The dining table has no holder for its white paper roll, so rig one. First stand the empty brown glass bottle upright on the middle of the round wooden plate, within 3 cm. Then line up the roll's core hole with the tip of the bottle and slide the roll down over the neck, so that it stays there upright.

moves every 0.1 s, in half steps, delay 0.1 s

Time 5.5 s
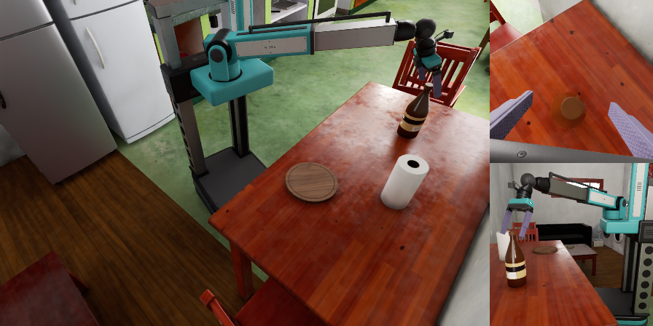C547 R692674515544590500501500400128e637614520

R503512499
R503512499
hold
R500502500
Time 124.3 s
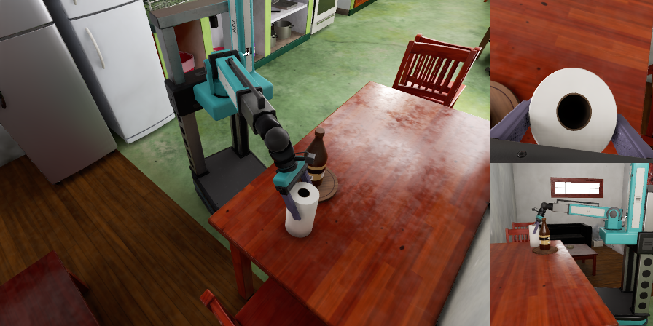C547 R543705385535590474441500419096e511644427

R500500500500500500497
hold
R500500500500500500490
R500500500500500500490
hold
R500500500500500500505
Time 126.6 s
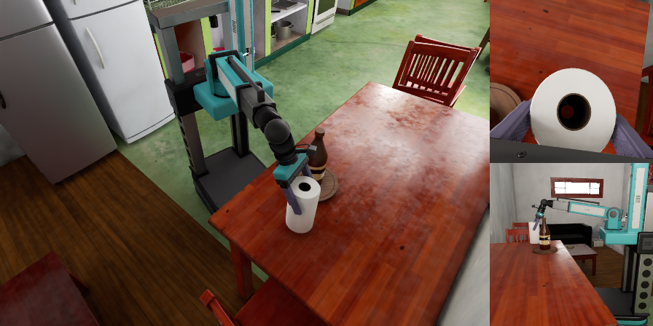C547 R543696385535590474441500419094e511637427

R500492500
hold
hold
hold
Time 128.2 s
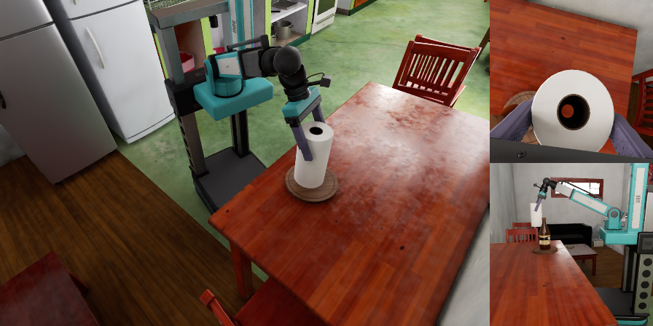C547 R549650403534590473440499420094e516600442

R523412561
R528424573500502500500
R534444586
R536462593
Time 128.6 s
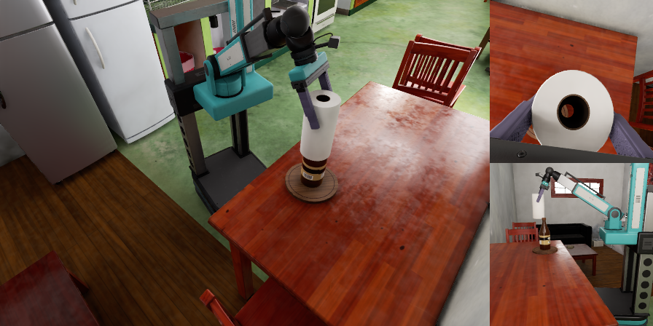C547 R554634415534590473438500421094e521584453

R535480588
R530494578
R521500556
R512502534
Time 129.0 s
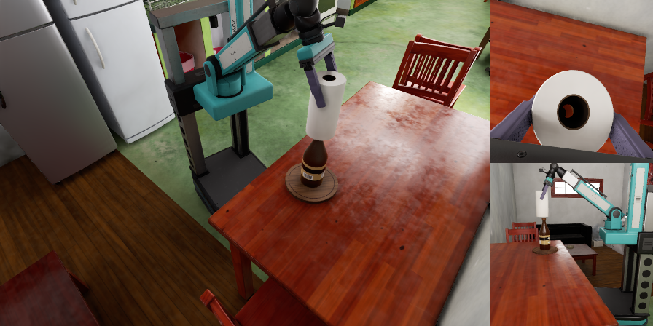C547 R562629435534590472438499421094e526580470

R506500515503502499500
hold
R500500500500500500500
R500500500
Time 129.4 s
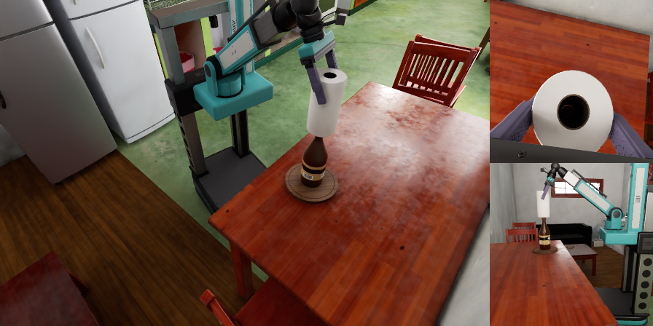C547 R563629438534590473437500422094e527581474

hold
hold
R500504500
R500506500
R500504500
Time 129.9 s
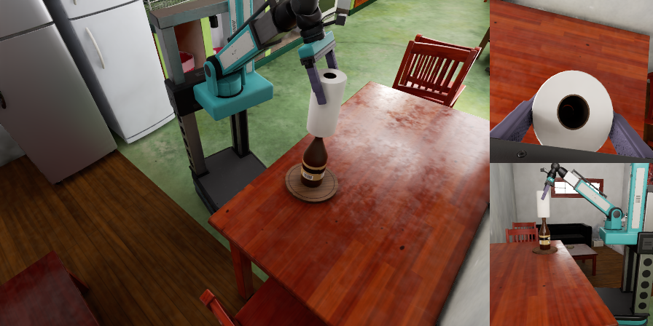C547 R563629438534590473438500422094e528581474

hold
hold
R497500501
R497502501
hold
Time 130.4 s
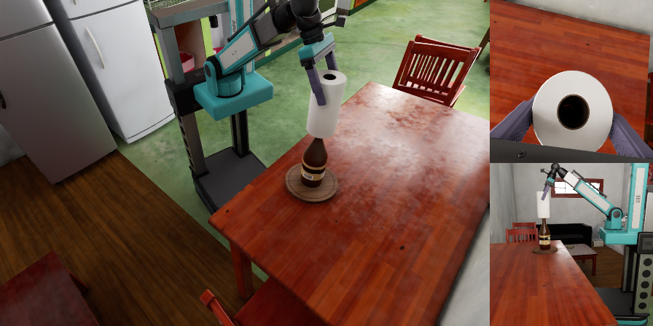C547 R563630438534590473438500422094e527582474

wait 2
R500500500
R500504500
R500506500
R500508500
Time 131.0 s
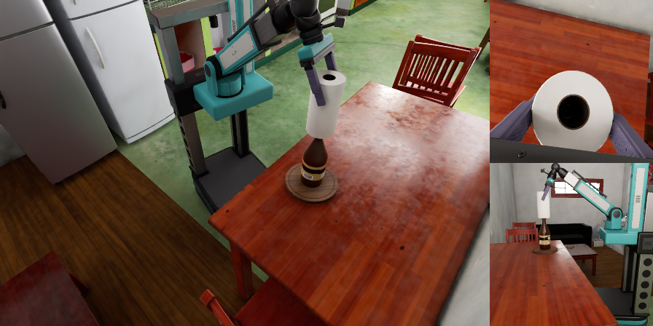C547 R562630438534590472438500422095e527582474

R501510498
hold
R500508500
hold
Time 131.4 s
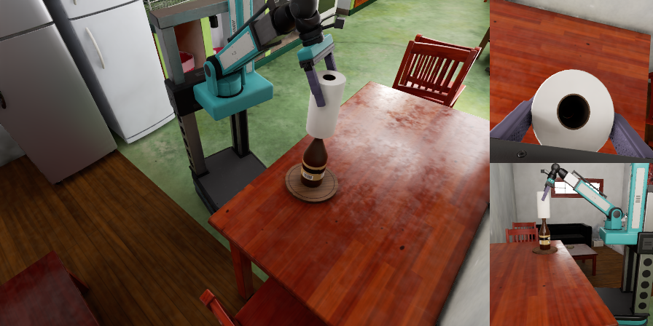C547 R562631438534590473438500422095e527583474

hold
hold
R501500498
R501496498
hold
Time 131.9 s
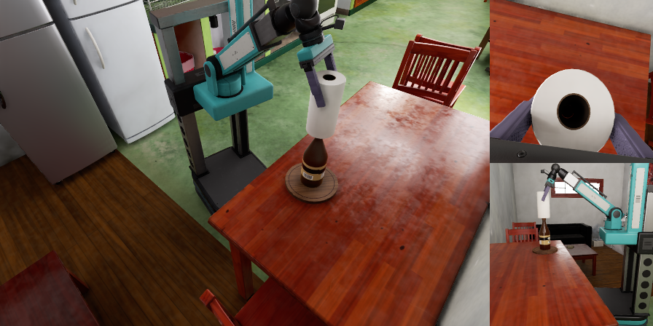C547 R562631438534590473438500422094e527583474

R502496501
hold
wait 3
R500500500
R500502500
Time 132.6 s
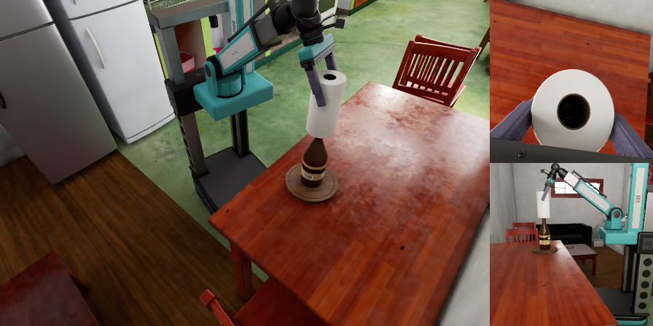C547 R563631438534590473438500422094e527583474

R498502499
hold
R500502500
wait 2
R501502498500500500503
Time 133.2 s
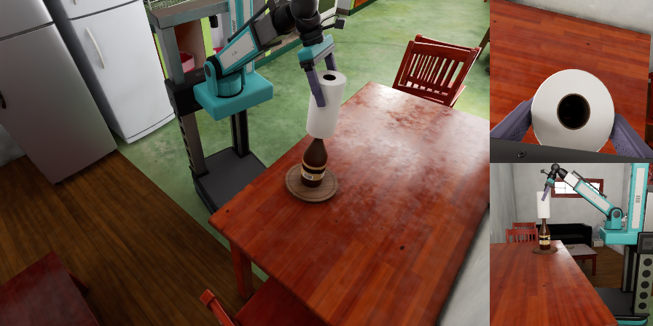C547 R563631438534590473438500422095e527583474

hold
hold
R500502500
R500504500
R500506500
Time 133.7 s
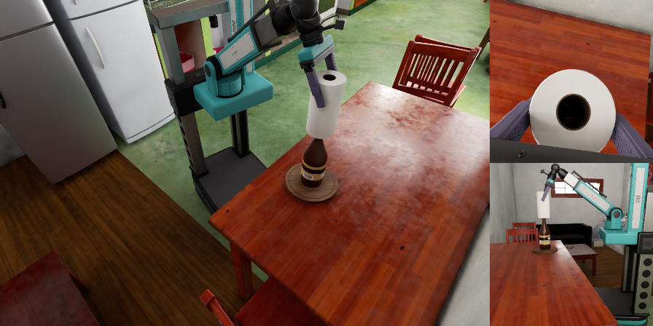C547 R563632438534590473438500422098e527583474

R500510500
R500518500
R501522498
R501524498
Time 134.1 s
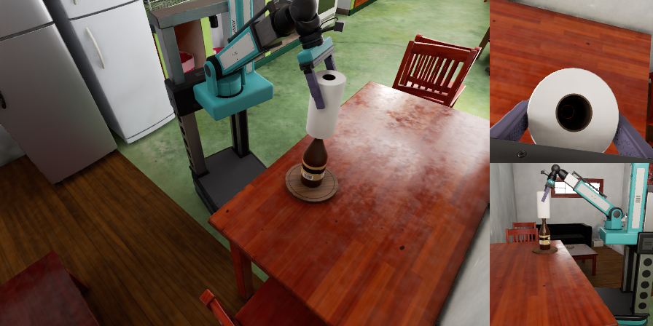C547 R562633438534590472438500422099e527585474

R501524498
R501522498
hold
R501510498
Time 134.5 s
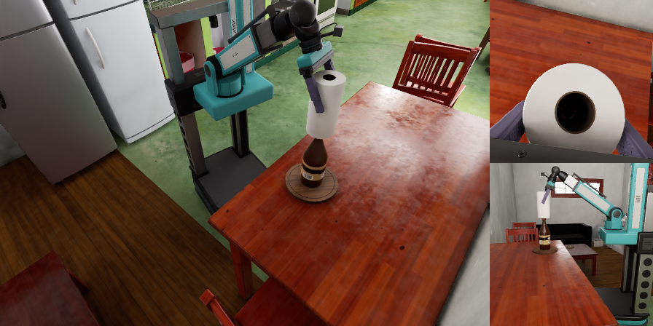C547 R562637438534590472438500422098e527588474

hold
hold
hold
R497504501499500497500
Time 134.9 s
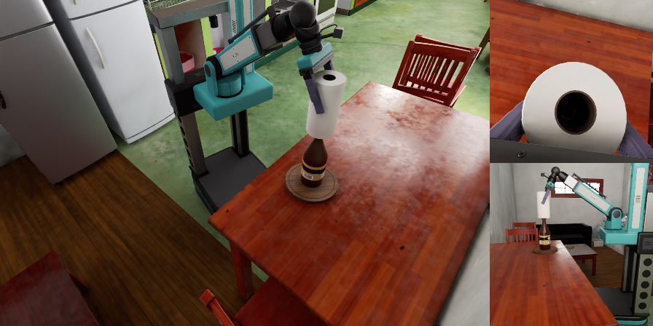C547 R563637438534590472438500422098e527589474

R497504503497500497500
R494504504496500494500
R494504506494500492500
R492504506494500492500
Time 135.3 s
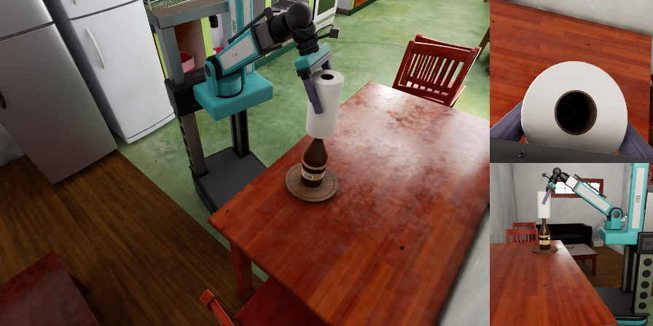C547 R562638439537588470438500422098e525590476

R494504504
R497504501499500497500
hold
hold
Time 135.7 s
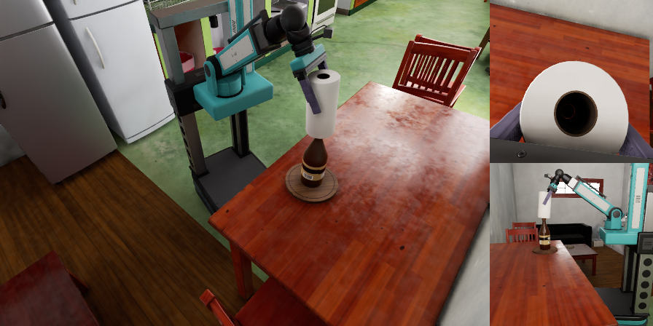C547 R560638440540586468438500422098e521592479

R503500499
hold
hold
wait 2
R500498500499500497500
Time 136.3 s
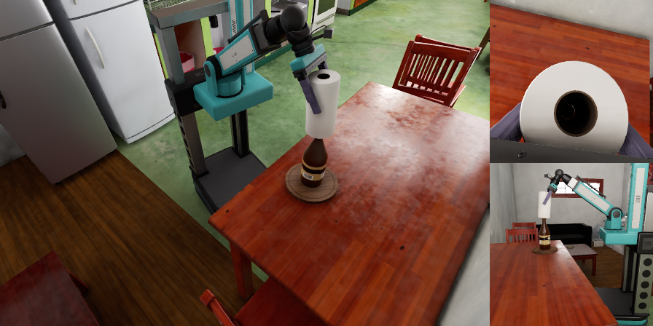C547 R561638440540586468438500422098e521593479

hold
R500498500499500497500
R500500500
R500504500
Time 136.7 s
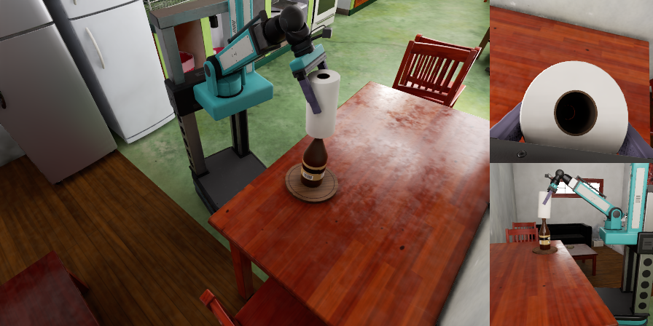C547 R561638440541585467438500422098e521593480

R501506498
R503508499
hold
R500504500
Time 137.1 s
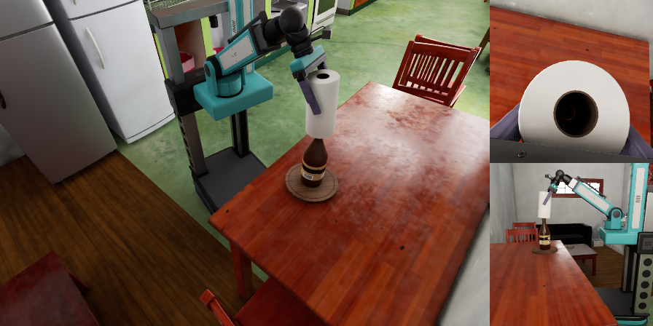C547 R561639440541585467438500422098e521594480

hold
hold
hold
hold
R502500501500494500500
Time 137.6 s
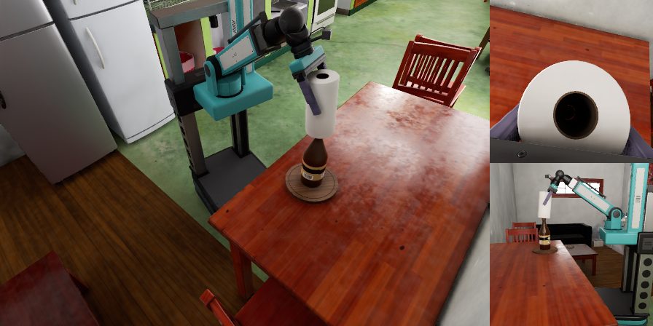C547 R561639440541585467438500422098e520594480

R502500501500488500500
R502502501499482502500
R501502503497478501500
R503504503497474501500
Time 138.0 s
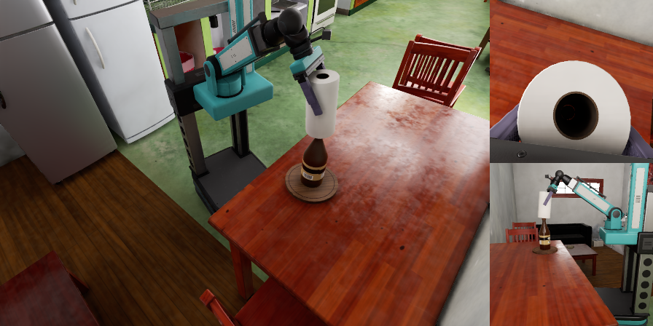C547 R561639440544585471446499416098e520594478

R503504503499474502500
R501502503499474502500
R501502503497476501500
R499502502497480501500
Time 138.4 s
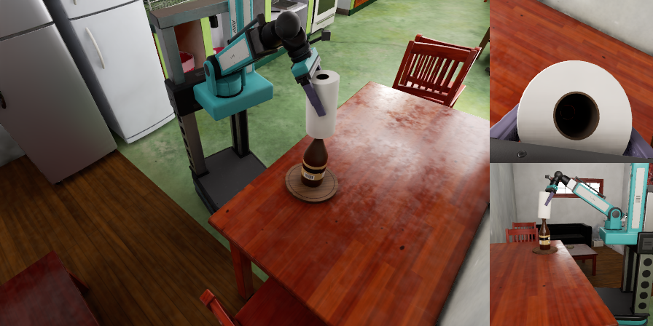C547 R561640441548585479463498407099e518594474

R500502500497486501500
R501502498497492501500
R501502498
hold
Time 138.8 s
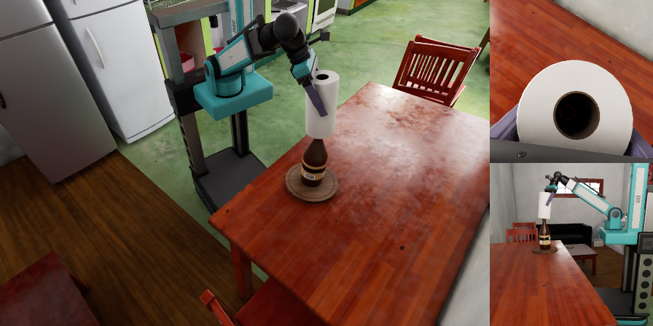C547 R562640441550585482472497404099e517594472

hold
R503502497501500504500
R506502494504500508500
R507502492506500508500
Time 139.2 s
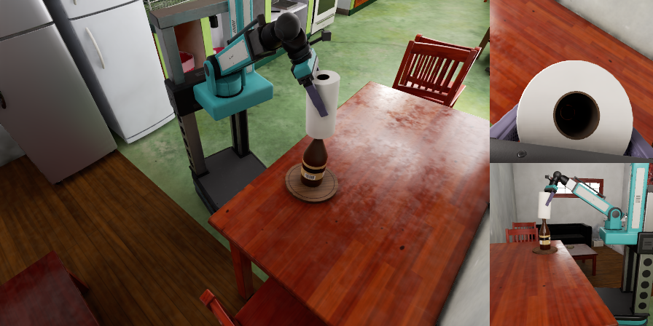C547 R562640441548586483472497404100e518594471

R509504493505500510500
R508508494505500510500
R506512496504500508500
R501518496
